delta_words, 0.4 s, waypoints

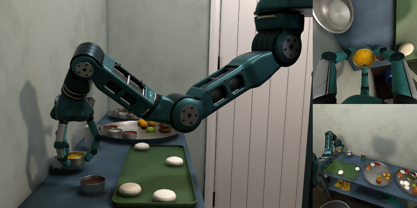R -199 247 763, 0 100 -1, 70 0 -72, 49, tips 0 -35 152, 27 16 152, -28 16 152. Base. Camera 323, 0 15 99, 100 -1 0

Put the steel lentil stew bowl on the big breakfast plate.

R right 52 up 3 away 144 ccw 8 close 15t500509497i490494496m511493496 B500500500
